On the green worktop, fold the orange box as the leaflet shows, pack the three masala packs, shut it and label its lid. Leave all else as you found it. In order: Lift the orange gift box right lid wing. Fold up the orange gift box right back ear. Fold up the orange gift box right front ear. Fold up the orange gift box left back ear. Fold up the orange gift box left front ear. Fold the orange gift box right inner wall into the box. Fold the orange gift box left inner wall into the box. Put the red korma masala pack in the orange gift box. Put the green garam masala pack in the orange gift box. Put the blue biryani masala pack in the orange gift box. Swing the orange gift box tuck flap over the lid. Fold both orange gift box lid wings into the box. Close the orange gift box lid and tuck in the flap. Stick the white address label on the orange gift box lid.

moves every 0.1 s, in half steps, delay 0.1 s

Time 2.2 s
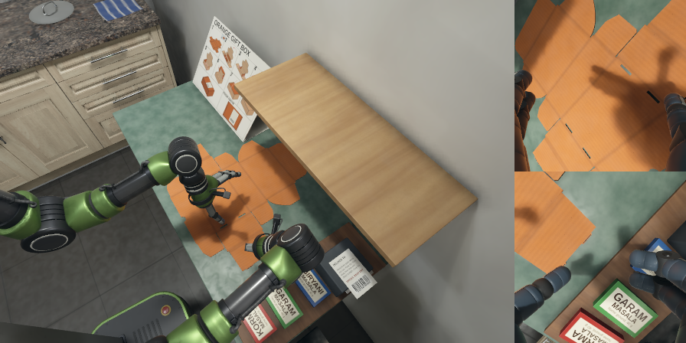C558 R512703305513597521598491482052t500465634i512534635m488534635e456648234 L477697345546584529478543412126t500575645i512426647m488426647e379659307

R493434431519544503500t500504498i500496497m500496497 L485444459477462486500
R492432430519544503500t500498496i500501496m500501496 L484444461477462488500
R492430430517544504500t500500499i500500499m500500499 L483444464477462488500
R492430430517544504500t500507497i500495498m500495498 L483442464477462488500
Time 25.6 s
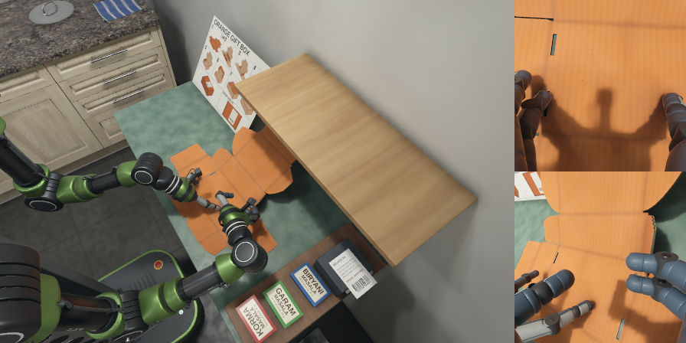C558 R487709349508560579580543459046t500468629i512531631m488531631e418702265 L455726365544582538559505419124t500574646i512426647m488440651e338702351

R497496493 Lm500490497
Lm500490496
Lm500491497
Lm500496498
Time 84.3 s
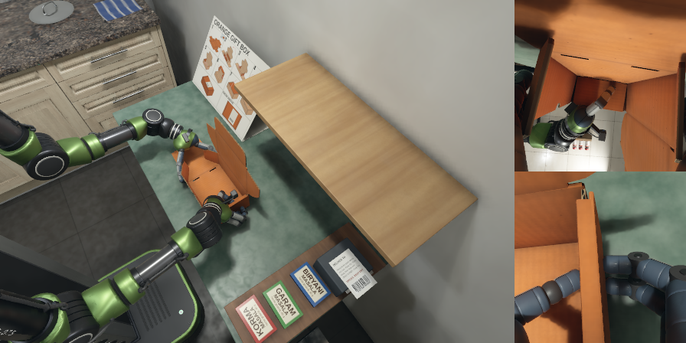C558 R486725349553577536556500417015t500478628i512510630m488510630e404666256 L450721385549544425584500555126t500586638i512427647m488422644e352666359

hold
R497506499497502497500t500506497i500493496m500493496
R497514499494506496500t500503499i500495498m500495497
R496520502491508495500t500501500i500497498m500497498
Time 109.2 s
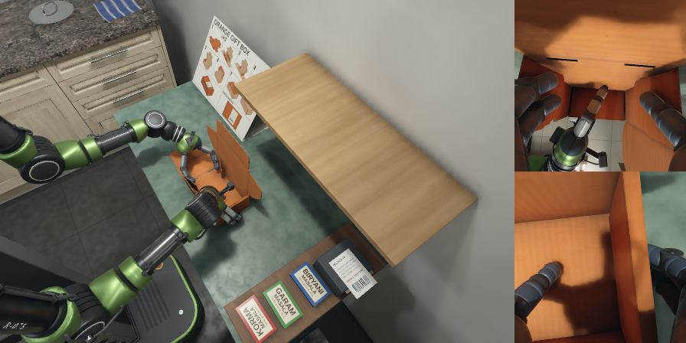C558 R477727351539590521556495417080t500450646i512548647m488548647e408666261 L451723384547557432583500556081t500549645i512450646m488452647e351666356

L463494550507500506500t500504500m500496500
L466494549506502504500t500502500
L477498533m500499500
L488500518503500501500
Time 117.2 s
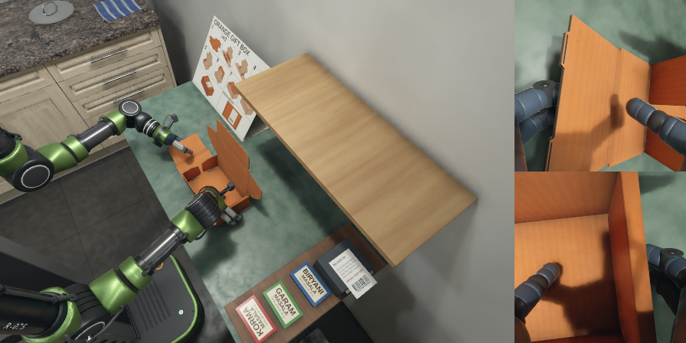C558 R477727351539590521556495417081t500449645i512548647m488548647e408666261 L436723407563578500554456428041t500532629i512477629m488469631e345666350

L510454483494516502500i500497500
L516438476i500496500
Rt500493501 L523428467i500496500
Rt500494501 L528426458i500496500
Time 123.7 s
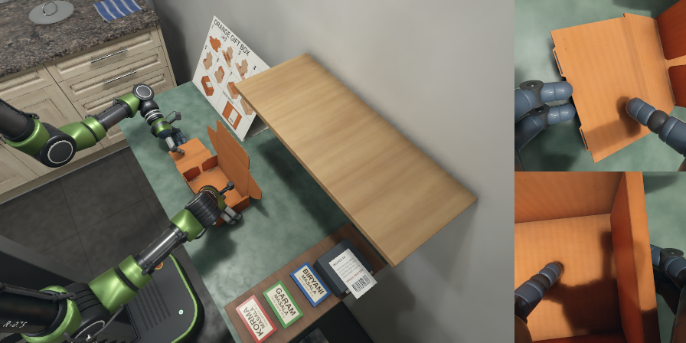C558 R477727351539590521556494417079t500451645i512548647m488548647e408666261 L430726411556579477518461410046t500532629i512469630m488470631e355664367

L508500492500468494500
L511500491499460498500
L511500491499458498500i500507499
L511500491499458498500i500507500
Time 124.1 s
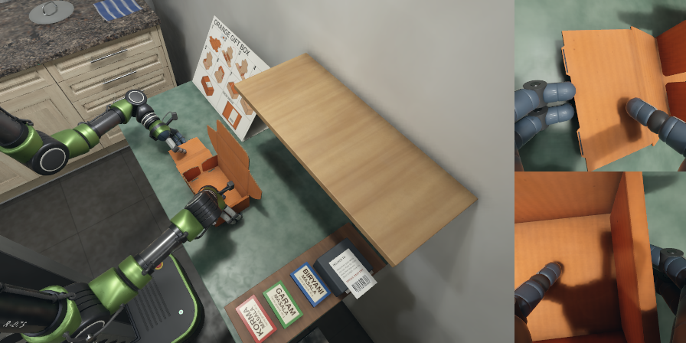C558 R477727351539590521556494417079t500451645i512548647m488548647e408666261 L431726411563577486530460413045t500532629i512471629m488469631e351666362

L511500491499456498500
L511500491500456500500i500507500
L512500493500456500500i500507499
L512500493500458500500i500507499
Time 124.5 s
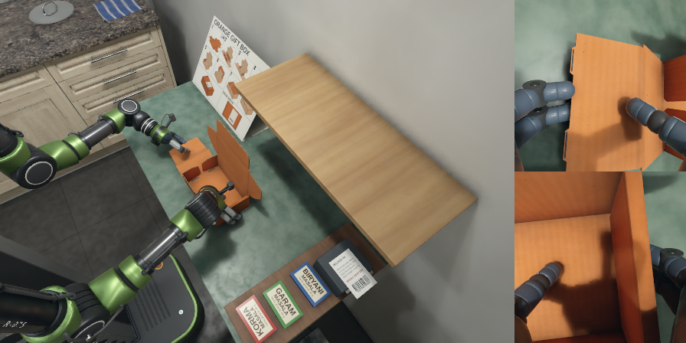C558 R477727351539590520556494417079t500451645i512548647m488548647e408666261 L433726411564577505554460426046t500532629i512470631m488469630e346666352

L512498493499464498500
L512490493i500507499
L510488492497498499500i500506499
L506490489494518500500
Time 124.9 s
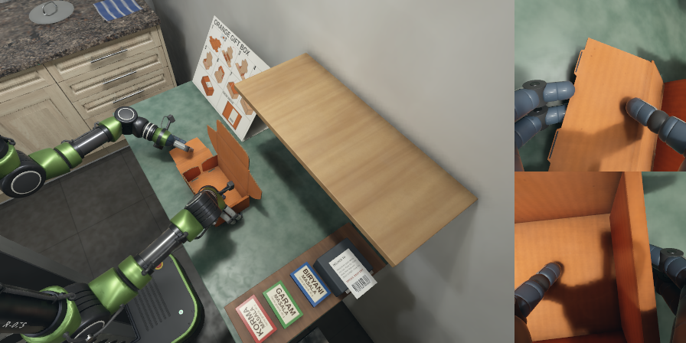C558 R477727351539590520556494417079t500451645i512548647m488548647e408666261 L435725411562576517566459437046t500532629i512470631m488469630e341666345

L505494487490530502500
Rt500493501 L506496484488536503500
L507492482489536505500
L509482481491530504500
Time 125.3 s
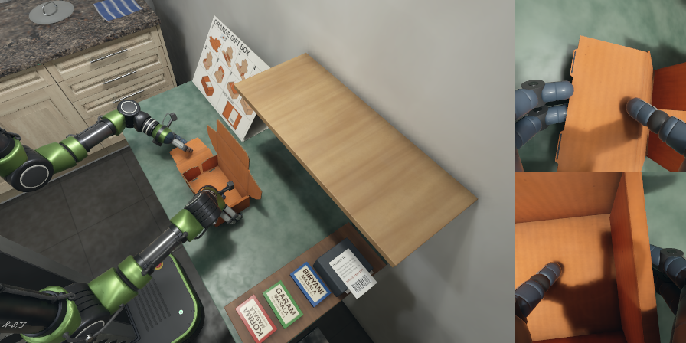C558 R477727351539590520556494417079t500451646i512548647m488548647e408666261 L435723409563577502556456429047t500532629i512468631m488469630e344666349

L512466477493522503500
Rt500492500 L517448473
L523434467i500506499
L528428458
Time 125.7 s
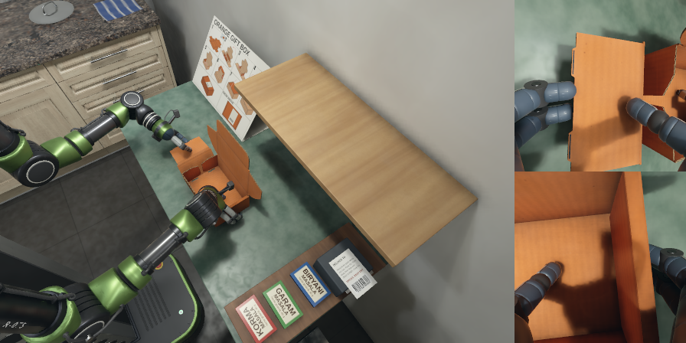C558 R477727351539590521556495417079t500451646i512548647m488548647e408666261 L437717406562578492548455425045t500532629i512471630m488469630e347666353

Rt500493499 L535428450500502500500i500503500
Rt500493499 L541434444i500501500
L534446453i500498500
L520470470i500497500
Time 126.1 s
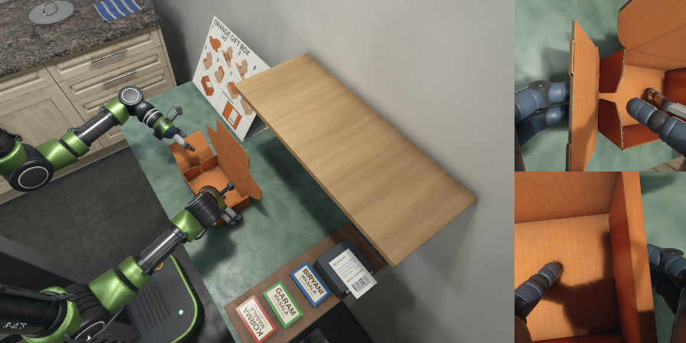C558 R477727351539590521556495417081t500450645i512548647m488548647e408666261 L443705397561579492548455424044t500532629i512474630m488469630e344666350

Li500497501
Li500497501
Rt500495500
hold
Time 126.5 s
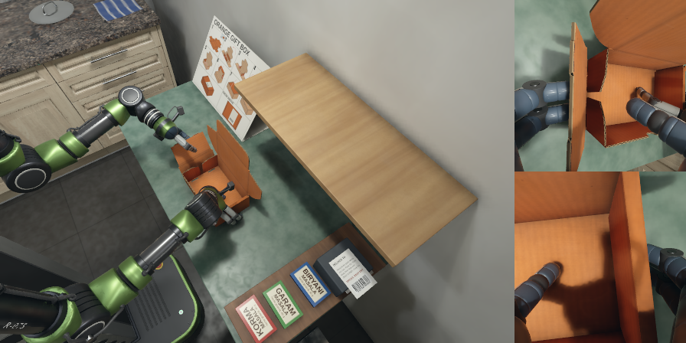C558 R477727351539590521556495417081t500450645i512548647m488548647e408666261 L445702394561578492548455424046t500532629i512469631m488469630e344666349

L504496494
L521486472
Rt500495501 L538476447
L550474429
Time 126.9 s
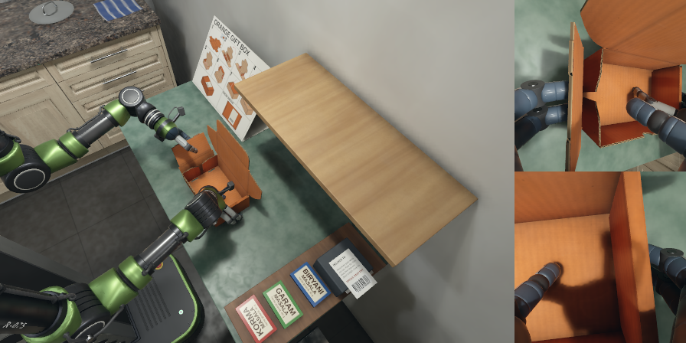C558 R477727351539590521556494417080t500450645i512548647m488548647e408666261 L447701392561578492548455424047t500532629i512468631m488469630e343666349

L546480435499502498500
L511490480499508498500m500501500
L475498532497512497500
L452510566497512497500m500502500
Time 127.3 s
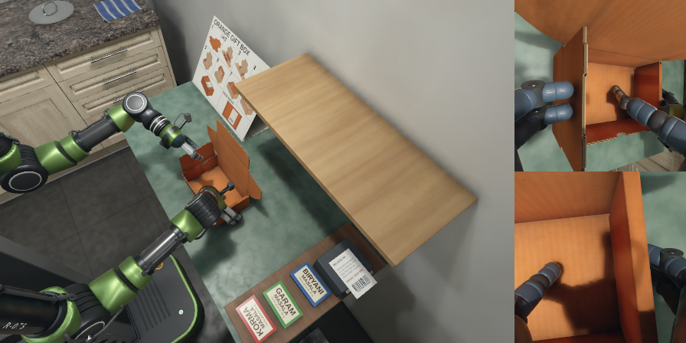C558 R477727351539590521556495417080t500450646i512548647m488548647e408666261 L452697384562578490545455423047t500532629i512468631m488468631e342666349

L448522572497510499500
L452534566
Rt500495500 L458536559
L463532557500502500500
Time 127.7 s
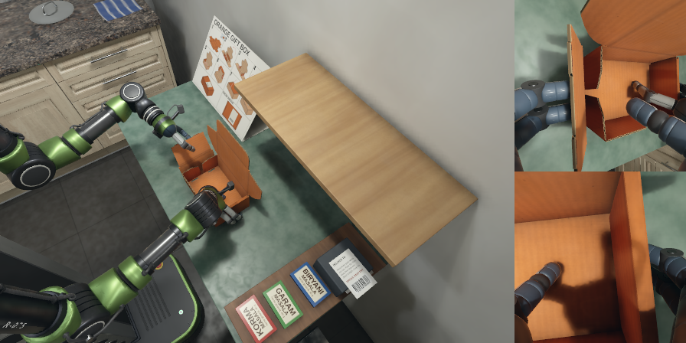C558 R477727351539590521556495417080t500451646i512548647m488548647e408666261 L443701395562577486541453422046t500532629i512468631m488469631e346666351

L466522558500504500500
L464508565500508500500
L463496572500512500500
L461490577500514500500
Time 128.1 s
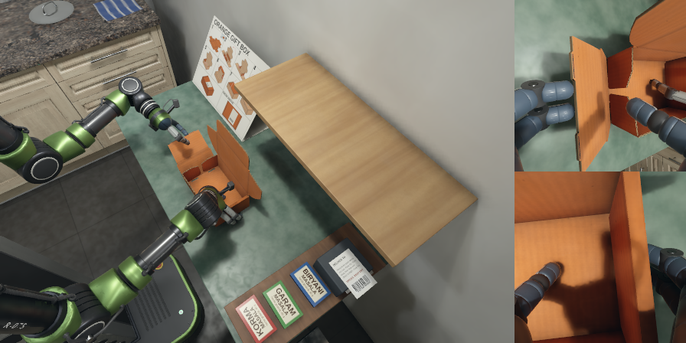C558 R477727351539590521556495417080t500450646i512548647m488548647e408666261 L438705404562577484539453421046t500532629i512468631m488469631e349666356

L463490572498514501500
L475494548498510501500
L488496523
Rt500495500
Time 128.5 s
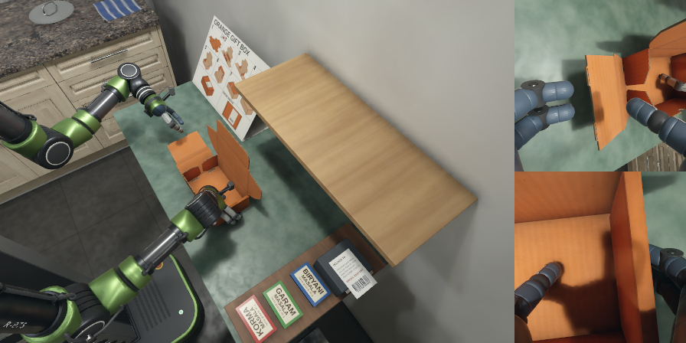C558 R477727351539590521556495417079t500451646i512548647m488548647e408666261 L431703417561576478532452418046t500532629i512468631m488469631e353665366

hold
hold
hold
L500504504
L487520521
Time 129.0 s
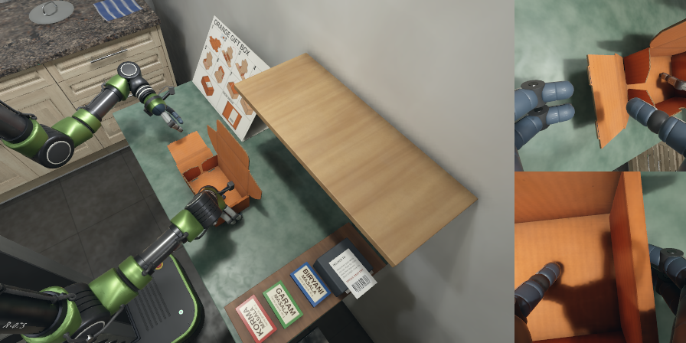C558 R477727351539590521556495417080t500451645i512548647m488548647e408666261 L431703417560577478532452418046t500532629i512468631m488469631e353665367

L477542538
L475568539
Rt500496500 L481584527
L493582509
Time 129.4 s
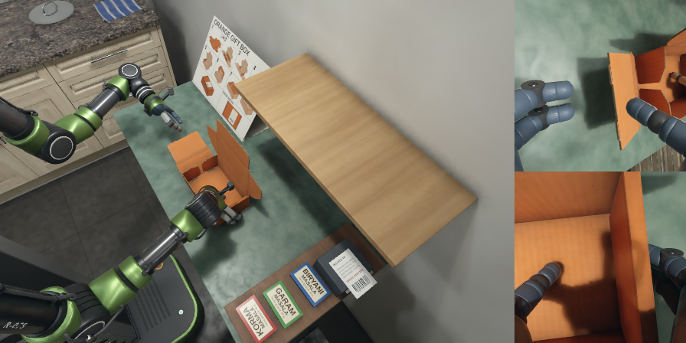C558 R477727351539590521556495417080t500451645i512548647m488548647e408666261 L429707421561576478531452418046t500532629i512468631m488469631e354664371

L504562494
L517518478
L524478464
L532456452503500501500
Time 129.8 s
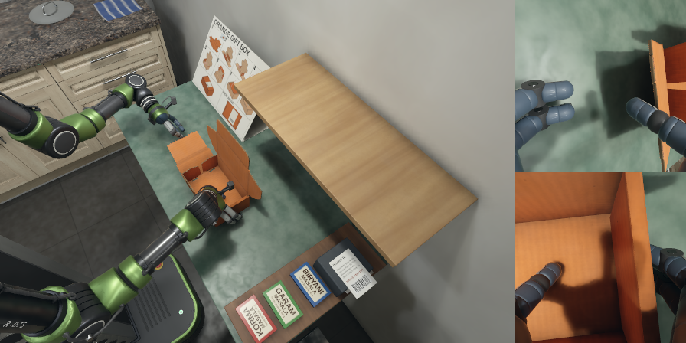C558 R477727351539590521556495417079t500451645i512548647m488548647e408666261 L428720423561576478531451418046t500532629i512468631m488469631e355663373

Rt500495500 L539452442503500503500
L544456434506498504500
L548462430506496504500
L551470424509494505500t500501501
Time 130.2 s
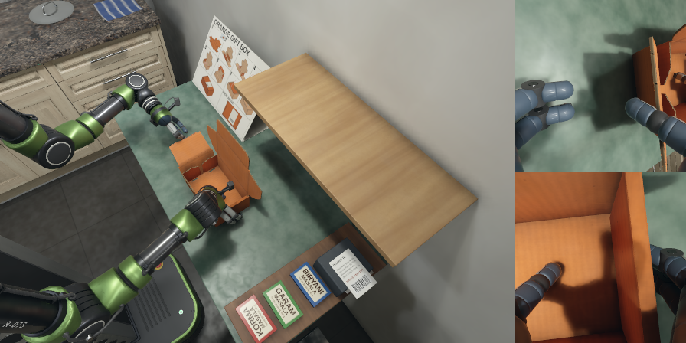C558 R477727351539590521556494417079t500451645i512548647m488548647e408666261 L434712413559578480532454417045t500531629i512468631m488469631e353665365

Rt500495501 L552478424513492505500
Rt500495501 L554484423516492508500
L555488425518490507500
L557500428519490505500
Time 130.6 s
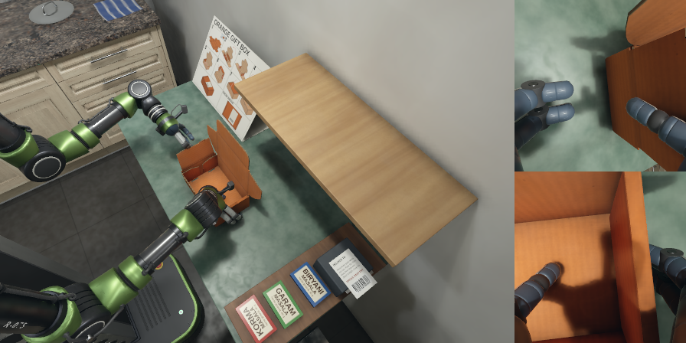C558 R477727351539590521556495417080t500451645i512548647m488548647e408666261 L444708400557581488538461416046t500532630i512468631m488469631e350666356

L555514435522488501500
L548528449529486501500
L542538465534484499500
L532544482534484499500t500503501
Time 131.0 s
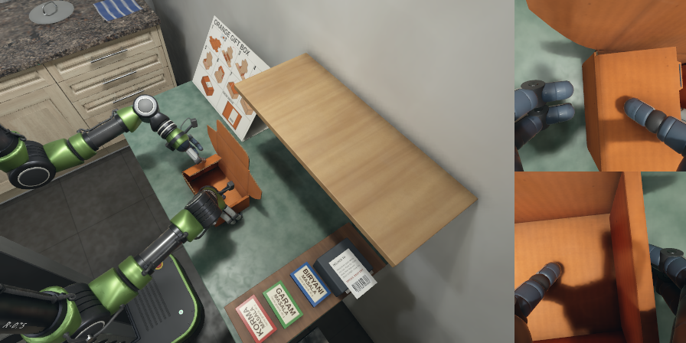C558 R477727351539590521556495417080t500451646i512548647m488548647e408666261 L453710389554584503545474414044t500530629i512468631m488469631e346666352

L523546497532486498500t500503501
L513548505527486497500t500503501
L508548510523488497500
L506534508516492497500
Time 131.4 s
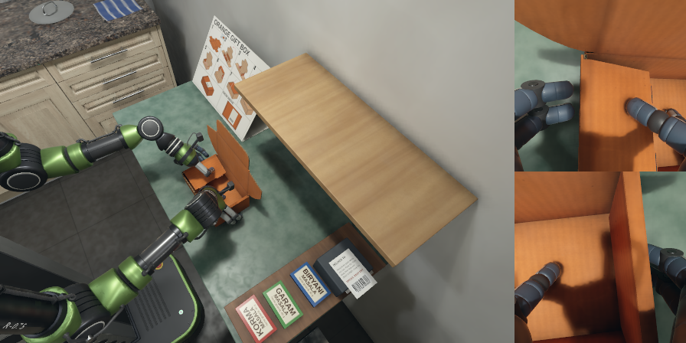C558 R477727351539590521556495417080t500450646i512548647m488548647e408666261 L458717388554581524552491415047t500533630i512468631m488469631e343666350

L502518506508496499500
Rt500496500 Lt500499500
hold
Lt500498500
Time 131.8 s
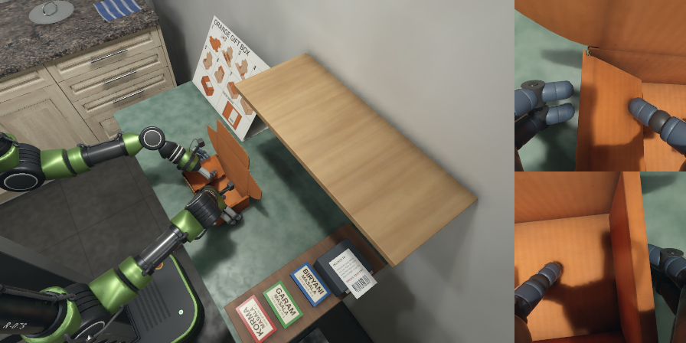C558 R477727351539590521556495417080t500450646i512548647m488548647e408666261 L459721389554578532555496417048t500534630i512468631m488469631e342666350

L499502503501498502500t500499500i500503500m500504500
L500512500503494507500i500504500m500505500
L499520498505492513500i500505500m500505500
L495528498502492521500i500505500m500505500
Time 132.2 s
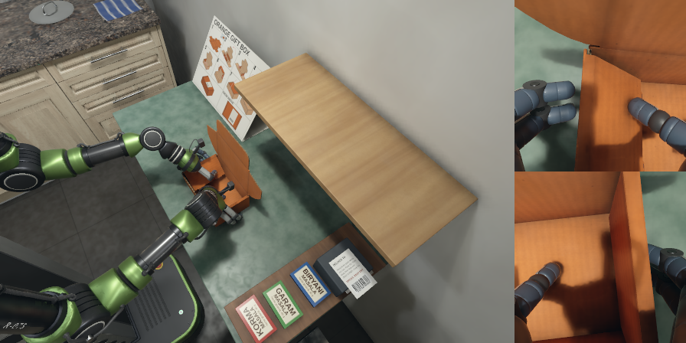C558 R477727351539590521556495417080t500450645i512548647m488548647e408666261 L459722389552579533557497418045t500534630i512470631m488472631e342666350

L491528499496492526500i500505500m500505500
L486528502491494530500i500505500m500505500
Rt500497501 L483526501486496530500i500505500m500505500
L485520500486498528500i500505500m500505500
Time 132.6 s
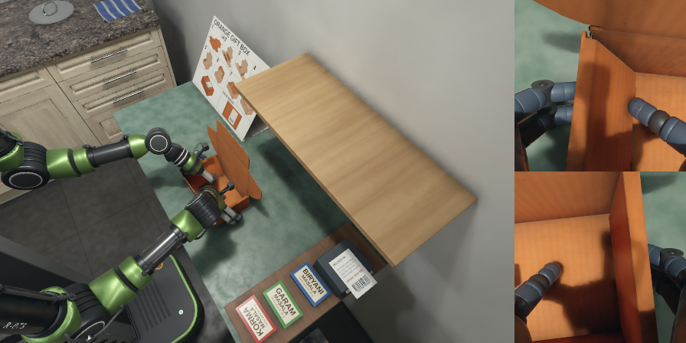C558 R477727351539590521556495417080t500450645i512548647m488548647e408666261 L457726389541584534560503420040t500534630i512475631m488477631e346666352

L486516502486498523500i500505500m500505500
Rt500497500 L488510503491500515500i500505500m500505500
L491508504493500509500i500505500m500505500
L493506505i500505500m500505500
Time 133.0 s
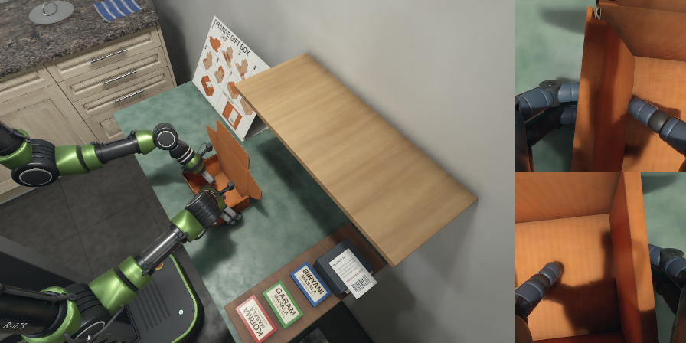C558 R477727351539590521556495417080t500451646i512548647m488548647e408666261 L454730388526593527561506421034t500534630i512482631m488483631e351666354

L493506505i500505500m500505500
Lt500499500i500505500m500500499
Li500506499
Lt500495499i500502499m500503499
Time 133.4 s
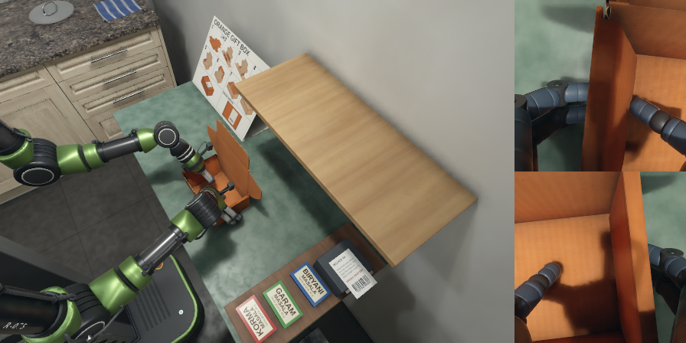C558 R477727351539590521556495417080t500450645i512548647m488548647e408666261 L454730389524594525560506421031t500535630i512487631m488487631e351666354

Lt500488496i500505496m500508497
L496504502t500482493i500508494m500511495
Li500509494m500510494
Lt500486494i500510495m500511495
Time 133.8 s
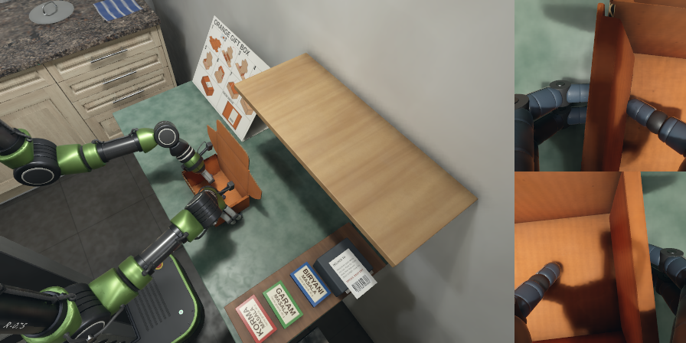C558 R477727351539590521556495417080t500451645i512548647m488548647e408666261 L453731389524594525560506421024t500530628i512489630m488489630e351666354

Li500510496
Lt500490496i500510496m500510496
Lt500491497i500510496m500510496
Rt500496501 Lt500491497i500510496m500511496
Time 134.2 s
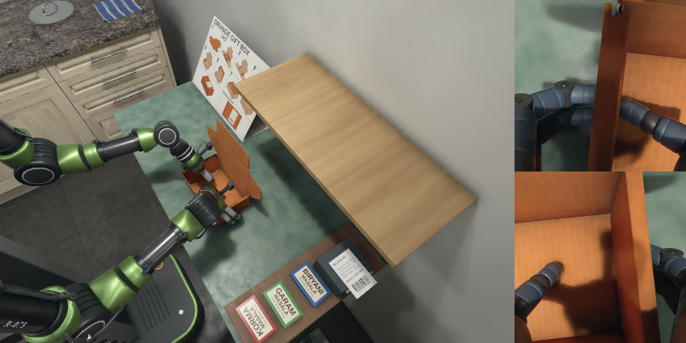C558 R477727351539590521556495418079t500452645i512548647m488548647e408666261 L453731390524594526560506421013t500523626i512493629m488493628e351666354

Li500510496
Lm500511495
Li500509495
Lt500494498
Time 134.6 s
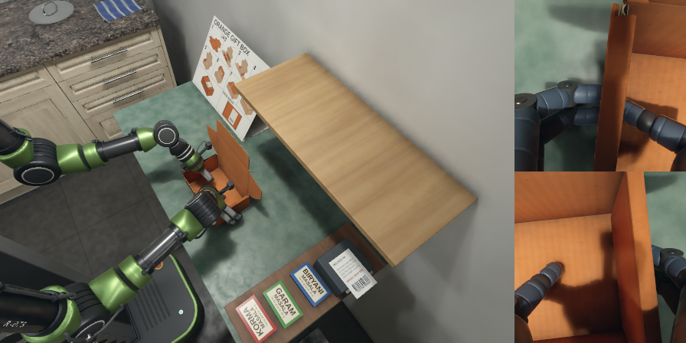C558 R477727351539590521556495418078t500452646i512548647m488548647e408666261 L453731390524594526560506421008t500520626i512495629m488495629e351666354

Rt500494500 L503500492t500495498
Lm500510494
Li500509495
Rt500494500
Rt500494500
Lt500496498
Rt500493500
L506498493506500493500t500499500i500505497m500507496
L509496496512500482500t500502501i500503498m500505497
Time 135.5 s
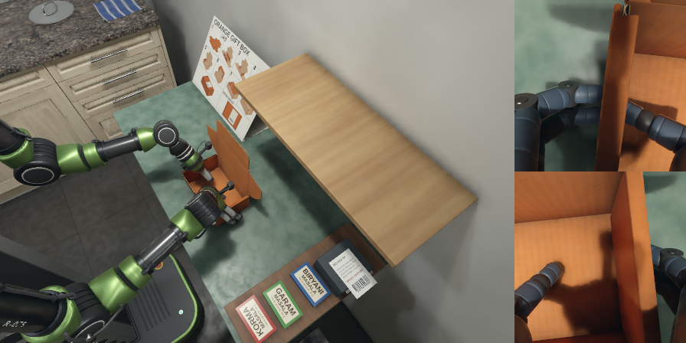C558 R477727351539590521556494417079t500452645i512548647m488548647e408666261 L453731390524594526560506421007t500519626i512495629m488495629e351666354

L513496499521500474500t500504502i500502499m500504498
L516498502526500469500t500505502i500502499m500503498
L520502502526498469500t500502501i500501500m500501501
L520510502524498468500t500501500i500501500
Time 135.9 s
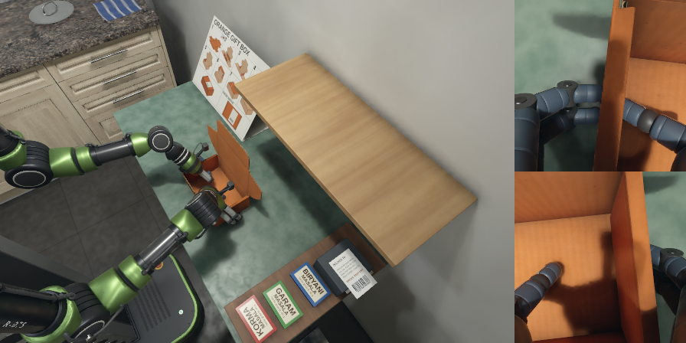C558 R477727351539590520556494417079t500451645i512548647m488548647e408666261 L454730391535587534561507421011t500523628i512494630m488495629e346666352

L516518502520500474500t500501500i500501499m500502500
R503502501500500500500t500493500 L502502499499500503500i500502499
hold
Lt500501500
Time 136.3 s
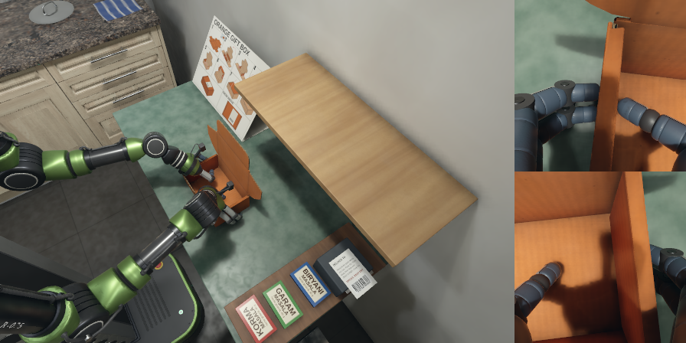C558 R477727351540589520556494417079t500451645i512548647m488548647e408666261 L456729392545580540562505422015t500524628i512492631m488492631e344666351

Rt500498500
hold
R497500497t500501500 Lm500502499
R496506495496500500500t500502500 L501508497508500492500i500501499
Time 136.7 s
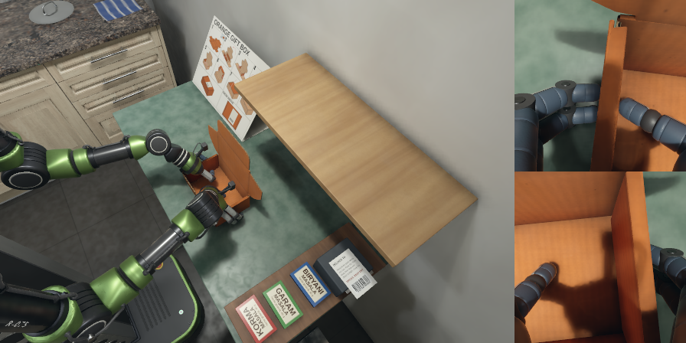C558 R478727351539590521556495417085t500446646i512548647m488548647e408666261 L456729392540583538562506422015t500525628i512493631m488493631e344666351

R495512493493500499500t500503500 L504520494516498482500
R493516494491500499500 L504516494517500480500t500501500
Rt500504501 L500504494512502482500
R495518493t500504501 L498498494507504486500
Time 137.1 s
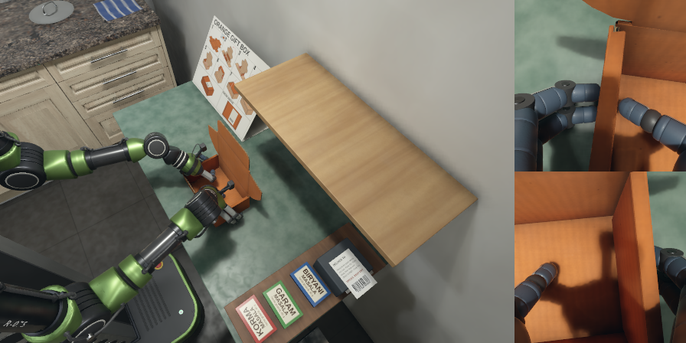C558 R477727352540590519555493417083t500447645i512548647m488548647e408666261 L457728392545579542563506422016t500525628i512492631m488492631e343666350

Rt500505501 L498498494506504489500
R496518491493498499500
Rt500505501
Rt500506501
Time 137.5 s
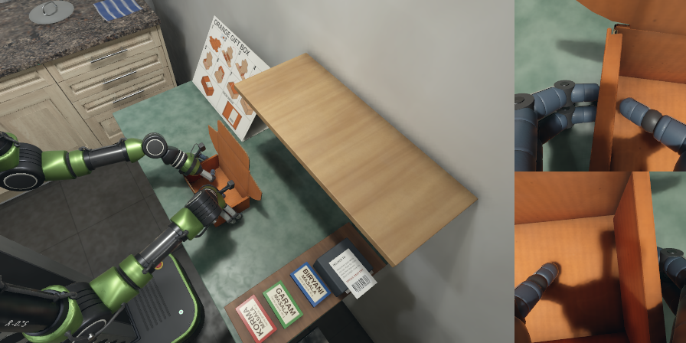C558 R477727352539590520555494417082t500448645i512548647m488548647e408666261 L457728392547578541561505421017t500526628i512492631m488492631e342666350

hold
Rt500507501
hold
Rt500508501
hold
Rt500508501
Rt500509501
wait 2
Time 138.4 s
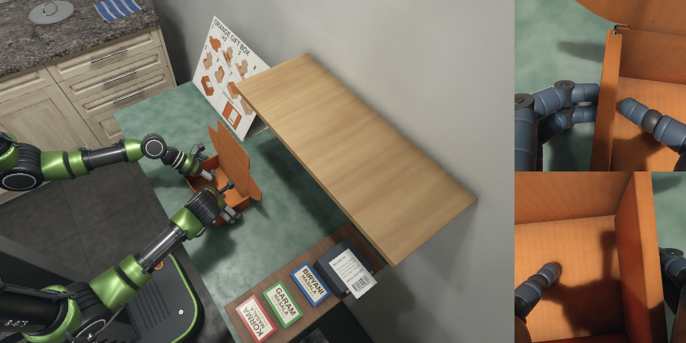C558 R477727352539590520555494417081t500449646i512548647m488548647e408666261 L457727392548577542561505421017t500526628i512492631m488492631e341666350

Rt500509501
Rt500510501
hold
hold
Rt500510500
Rt500511500
hold
hold
hold
Rt500509501
hold
Rt500508501m500500499
hold
hold
Rt500507501
Rm500500501
hold
hold
Rt500506501
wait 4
Rt500506501
hold
Rt500505501
L497504493501500497500t500499500i500503499m500503498
L495508493495502509500t500494498i500506497m500506496
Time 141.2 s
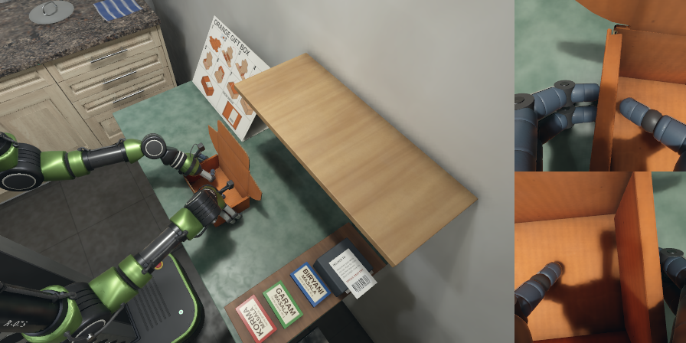C558 R477727352539590520556494417079t500452646i512548647m488548647e408666261 L457727392548577542561505421017t500526628i512492631m488492631e341666350

L491512493488502523500t500489495i500509495m500510494
L487516490483502531500t500488494i500511494m500512493
L485514489479500533500i500509494m500510494
Rt500504501 L486514487480500530500t500492497i500510495m500511494
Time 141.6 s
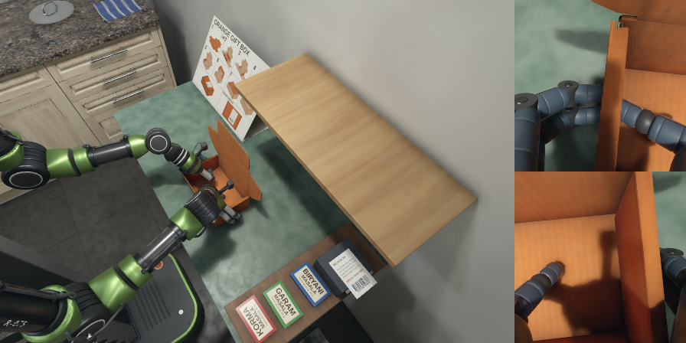C558 R476727352539590520556494417078t500452646i512548647m488548647e408666261 L455729392538586535560506420005t500518625i512496629m488496629e345666351

L486512487482500525500
Rt500503501 L490508487490500517500m500510495
hold
Li500509496
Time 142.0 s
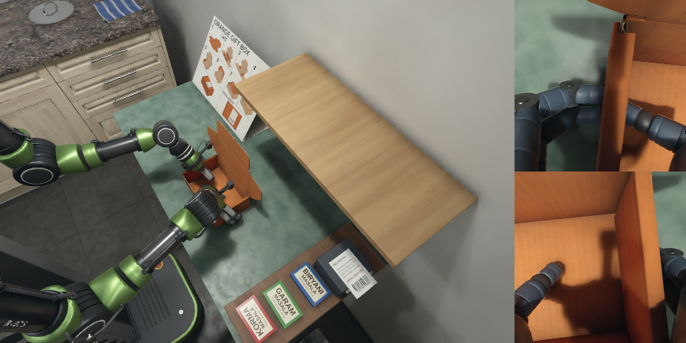C558 R476727352539590520556494417078t500452646i512548647m488548647e408666261 L454730391527592528560507420004t500518625i512496628m488497630e351666354

hold
Rt500502501m500500499
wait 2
L496508486507500491500t500496499i500506498m500508495
Rt500501501m500500501 L500506485515498479500t500499500i500504499m500506496
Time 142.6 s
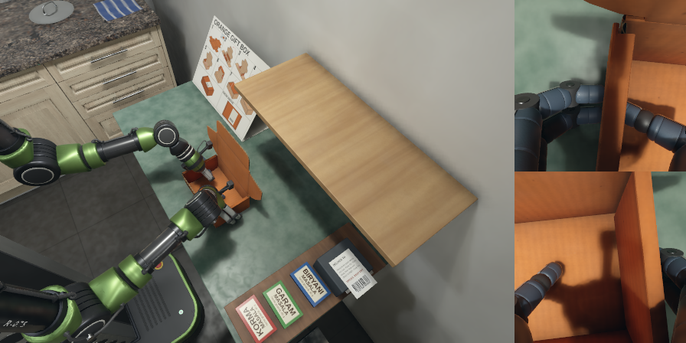C558 R476727351539590520556494417078t500452646i512548647m488548646e408666261 L454730391525593528560507420004t500518625i512496629m488497630e351666354

L503506488522498471500t500501501i500503500m500505497
L510508492524498470500t500502502i500503500m500504498
L514512496524498470500t500503502i500503499
Rt500499500 L518516497522500471500i500502499m500504499
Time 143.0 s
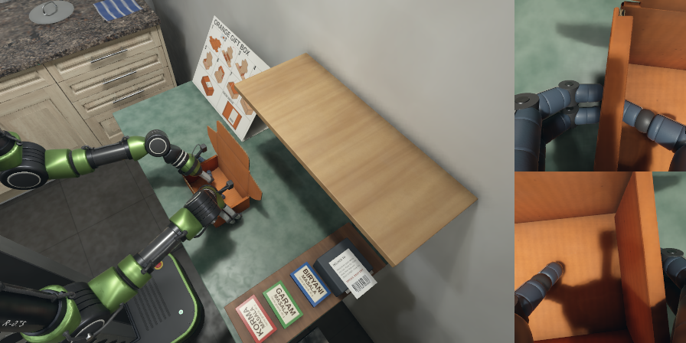C558 R476727351539590520556494417078t500453646i512548647m488548647e408666261 L454730391539583539563507422007t500519627i512495631m488495630e344666351

L514520498517500480500t500502501m500504499
L509522496t500502501m500504499
Rt500499500 L507518495510500492500
L507516495m500504498
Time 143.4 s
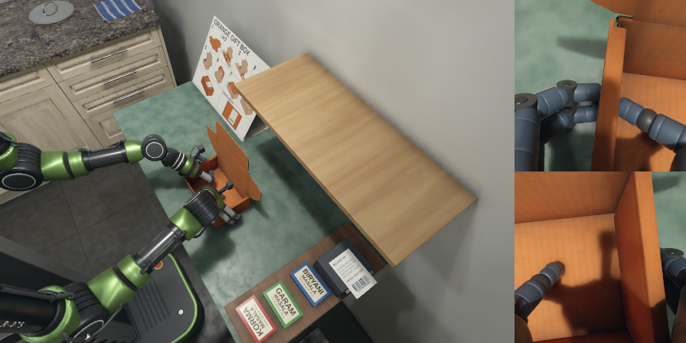C558 R476727351540590519556493417079t500452645i512548647m488548647e408666261 L456729391545579542563506422011t500522628i512493632m488493632e342666350

Rt500499501 Lt500501500
Rm500500499
R504502500500500500500t500498501 L504502498500500500500
hold
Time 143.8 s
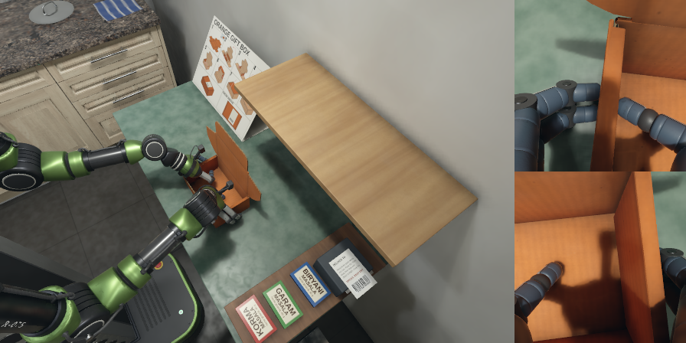C558 R476727351539590519556494417079t500452646i512548647m488548647e408666261 L456729391545579542562506422012t500523629i512493632m488493632e342666350

R504502500 L504502500
Rt500498500 L504500498i500503498
Rm500500501
R497502499
